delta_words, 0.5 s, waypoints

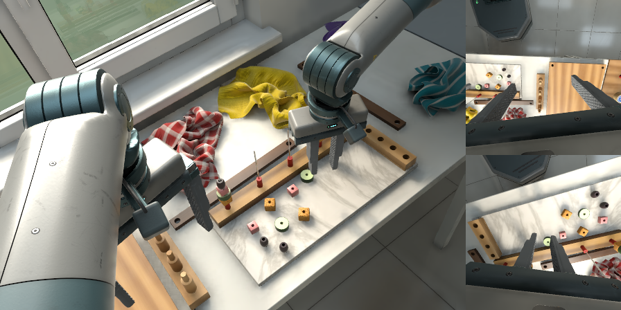R 83 674 526, -2 100 8, -98 -1 -20, 32. L -163 479 245, 0 100 0, -70 0 -71, 128. Camera 780, -12 76 64, 99 15 0

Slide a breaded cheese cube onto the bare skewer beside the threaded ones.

R left 47 down 44 near 63 tipnear 4 cw 20 tipright 1 L right 0 tipaway 0
